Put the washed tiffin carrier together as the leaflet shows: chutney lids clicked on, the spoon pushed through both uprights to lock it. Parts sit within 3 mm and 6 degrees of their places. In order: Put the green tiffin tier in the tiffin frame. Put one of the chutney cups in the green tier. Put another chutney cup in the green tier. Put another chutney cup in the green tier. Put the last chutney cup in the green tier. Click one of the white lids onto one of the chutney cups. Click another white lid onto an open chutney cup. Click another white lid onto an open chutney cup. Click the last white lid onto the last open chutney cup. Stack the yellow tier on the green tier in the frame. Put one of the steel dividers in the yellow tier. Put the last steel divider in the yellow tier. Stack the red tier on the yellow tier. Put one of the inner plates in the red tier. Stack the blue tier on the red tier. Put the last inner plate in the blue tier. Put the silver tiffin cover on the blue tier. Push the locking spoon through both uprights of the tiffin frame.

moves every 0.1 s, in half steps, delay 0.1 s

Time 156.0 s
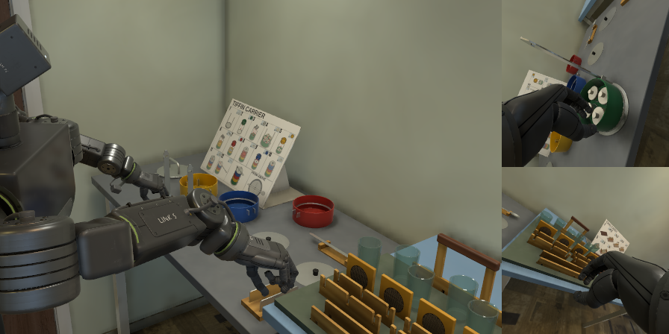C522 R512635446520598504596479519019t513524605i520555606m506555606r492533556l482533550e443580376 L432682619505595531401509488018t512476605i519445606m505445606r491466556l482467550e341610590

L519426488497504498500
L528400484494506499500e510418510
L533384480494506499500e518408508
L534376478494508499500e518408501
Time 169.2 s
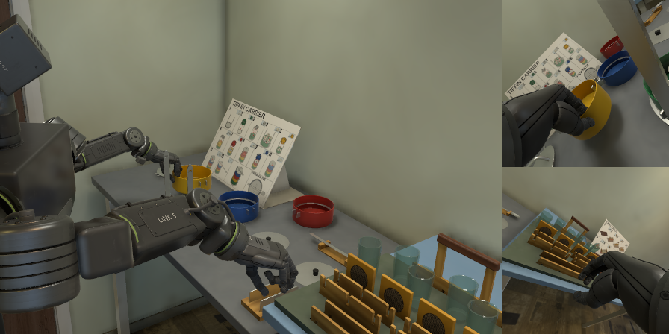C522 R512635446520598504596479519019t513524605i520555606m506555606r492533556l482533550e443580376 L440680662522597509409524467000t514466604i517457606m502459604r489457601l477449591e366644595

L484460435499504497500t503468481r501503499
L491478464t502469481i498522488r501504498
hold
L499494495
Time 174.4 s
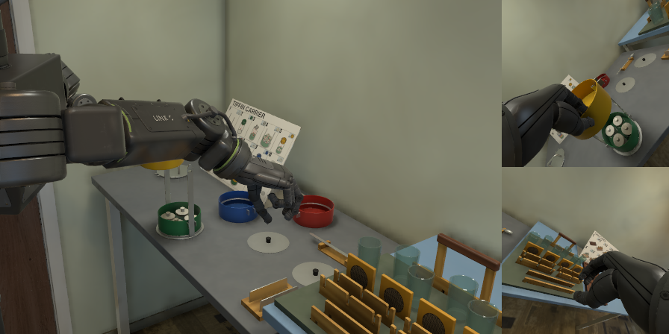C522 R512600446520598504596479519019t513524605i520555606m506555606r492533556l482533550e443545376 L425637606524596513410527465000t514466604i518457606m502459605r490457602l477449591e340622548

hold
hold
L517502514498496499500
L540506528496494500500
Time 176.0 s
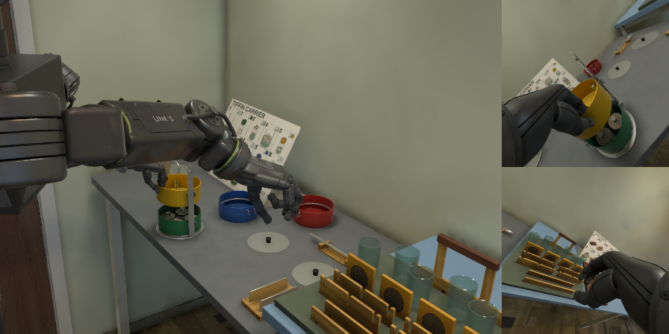C522 R512600446520598504596479519019t513524605i520555606m506555606r492533556l482533550e443545376 L436670614519598508410521462000t513466604i518457606m502458605r490457602l477449591e349628556

L497540498
L498524496
L499516497501500498500
L498512496503498495500e496494502
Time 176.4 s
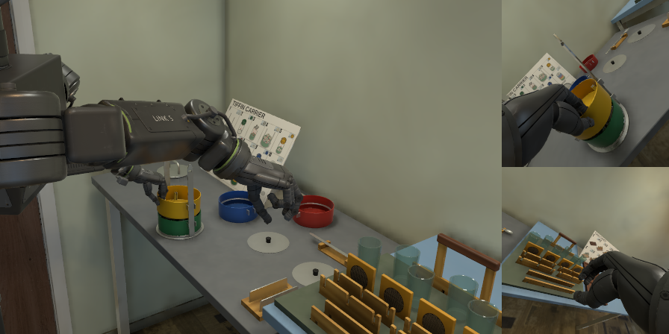C522 R512600446520598504596479519019t513524605i520555606m506555606r492533556l482533550e443545376 L436678614519598507410520462000t513466604i518457606m502458605r490457602l477449591e350628557

L496508500504500493500e494492503
L495506501506500494500e494492503
L496506502505500496500e495494504
L498506499505500496500e493492508
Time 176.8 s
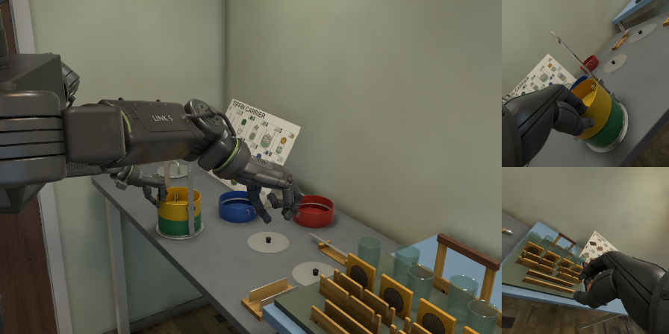C522 R512600446520598504596479519019t513524605i520555606m506555606r492533556l482533550e443545376 L436680614522597510410524462000t513466604i518457606m502458605r490457602l477449591e349627557

L499506497
L498506496502500497500
hold
Lt498470482m502507496r500505497
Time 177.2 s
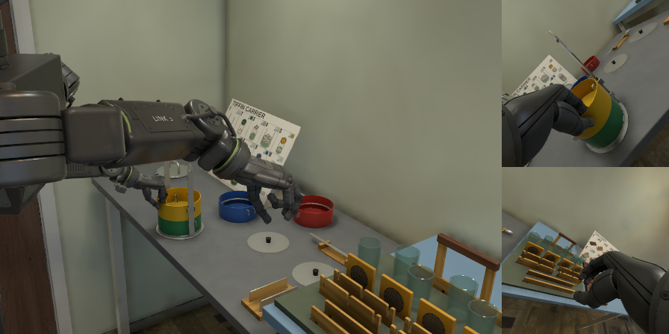C522 R512600446520598504596479519019t513524605i520555606m506555606r492533556l482533550e443545376 L436681614523597511411526462000t513466604i518457606m502458605r490457602l477449591e348626558

hold
hold
Lt498484493i499512495m500504498r501502499
Lt500500501i500501500m499500500r501500500
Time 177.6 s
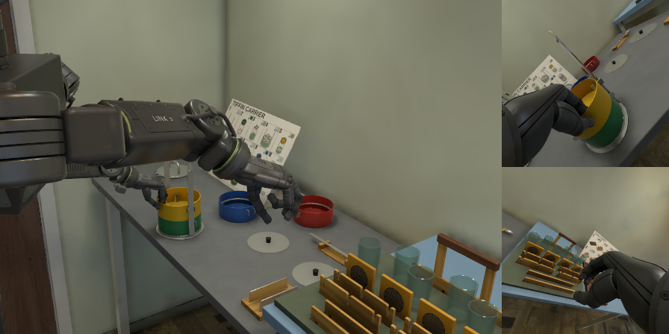C522 R512600446520598504596479519019t513524605i520555606m506555606r492533556l482533550e443545376 L436681614523597511411526462000t513466604i518457606m504458605r489457601l477449591e348626558

Lt500501500i500499500m499499500r500499500l500499500
Lt499501500i499499500m499498500r500498500l500498500
Lt499501499i499499499m499498500r500498500l500497500
Lt500502499i500496500m499497500r500497500l500496500
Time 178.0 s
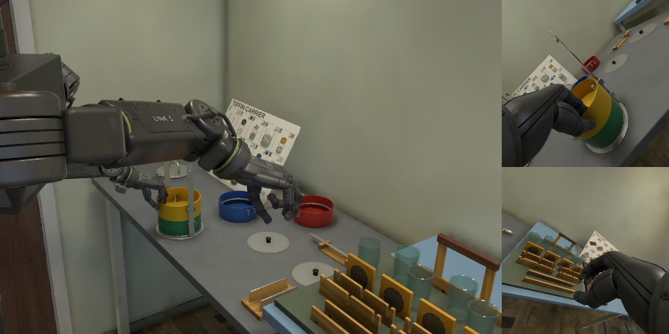C522 R512600446520598504596479519019t513524605i520555606m506555606r492533556l482533550e443545376 L436681614523597511411526462001t513469604i518454606m503457605r490456601l477448591e348626558

Lt499508499i500491498m500490500r500492500l500491500
Lt499513500i500484497m501488500r500492500l500489501
Lt500510501i500488497m501489501r500491501l500492501
Lt500504501i500493500r500493501l500498500
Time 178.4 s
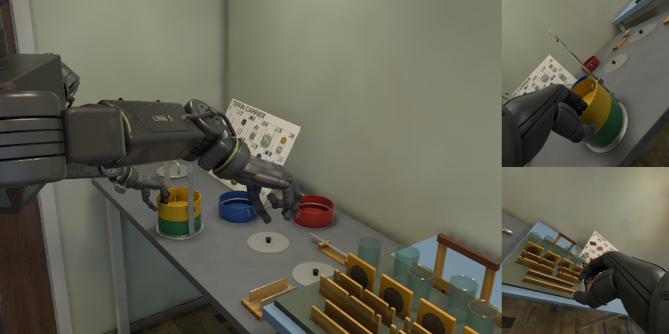C522 R512600446520598504596479519019t513524605i520555606m506555606r492533556l482533550e443545376 L436681614523597511411526462020t512478604i518445605m503447605r490448601l477438592e348626558

Li500500501m500497500l500502500
Lt500498500l500504500
L497486501
L497462501
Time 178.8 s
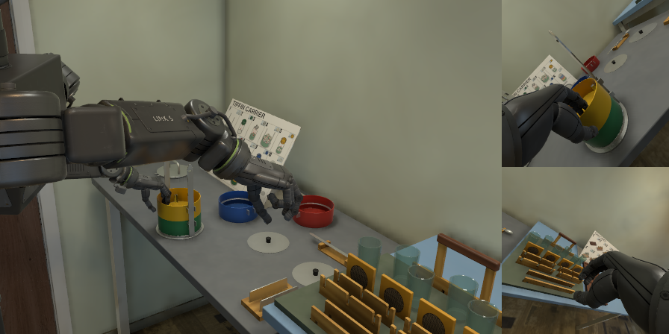C522 R512600446520598504596479519019t513524605i520555606m506555606r492533556l482533550e443545376 L436681614523597511411526462025t513479604i518442605m503442605r490442602l477439592e348626558

L497444501
L498438499
L498452499
L498472499
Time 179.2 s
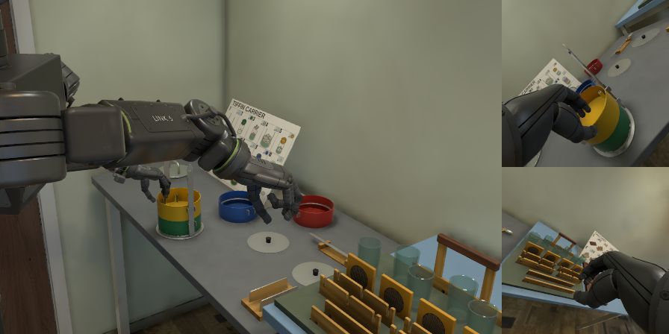C522 R512600446520598504596479519019t513524605i520555606m506555606r492533556l482533550e443545376 L436672614523597511411526462024t513479604i518442605m503442605r490442602l477440592e346625558

hold
hold
hold
hold
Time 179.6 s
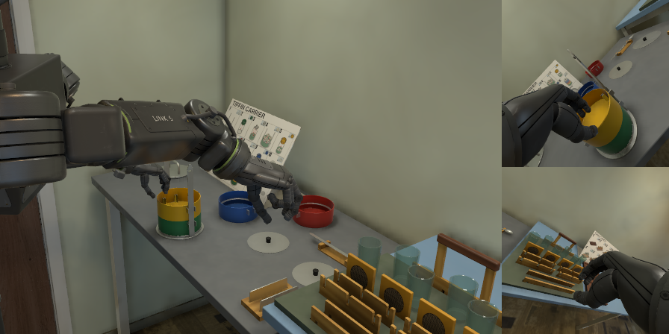C522 R512600446520598504596479519019t513524605i520555606m506555606r492533556l482533550e443545376 L436670614523597511411526462024t513479604i518442605m503442605r490442602l477440592e345624558

Lt500503501i500496502m500498501
Lt500513502i501486502m501490502r500510494l501505499
Lt500524501i502475501m501479502r501520480l504520490
Lt500527498i502475498m502473500r502523463l506527474
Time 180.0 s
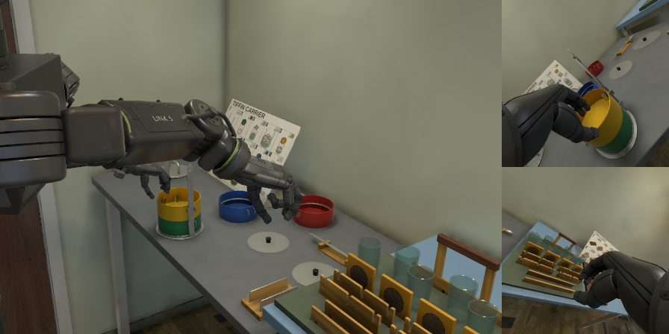C522 R512600446520598504596479519019t513524605i520555606m506555606r492533556l482533550e443545376 L436670614523597511411526462038t512486606i518433607m503437607r490448599l477443591e345624558

Lt500520497i501482497m502478498r502514461l505520465
Lr501504474l502508470
Ll500501485
Lr500499497
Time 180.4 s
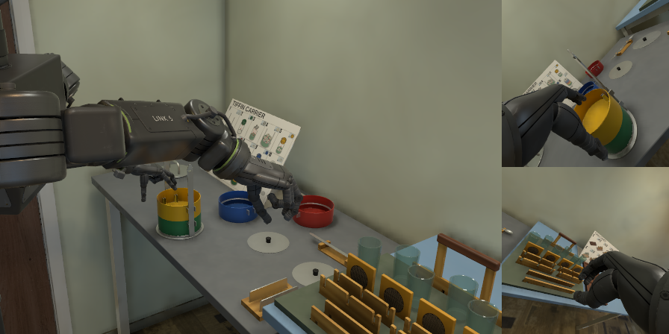C522 R512600446520598504596479519019t513524605i520555606m506555606r492533556l482533550e443545376 L436670614523597511411526462081t512509604i520413605m506411605r492467558l482468555e345624558

L500500496500502500500t500498501i500503501m500503500l500500496
L515500474500510500500t500492501i500508500m500508500r500500499
L531504446501522503500t500489501i500511500m500512500
L550506418500534504500t500489501i500510500m500512500
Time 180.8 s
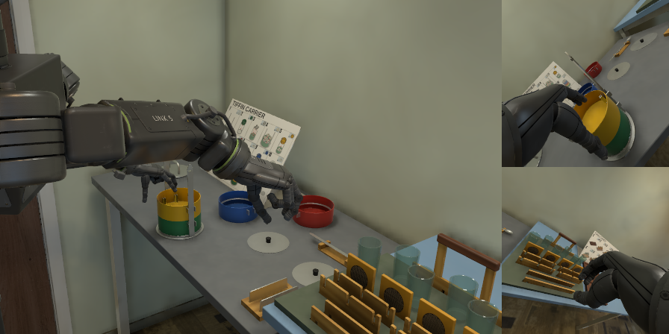C522 R512600446520598504596479519019t513524605i520555606m506555606r492533556l482533550e443545376 L438670612524597511410526465077t512507604i519419606m506416605r492466556l482468550e346624558

L564508398501542505500i500510500m500512500
L571508386501546505500t500496499i500512500m500512500
L573510383501548505500t500497498m500512500e536520521
L576510385499548506500t500493499i500511500m500512500
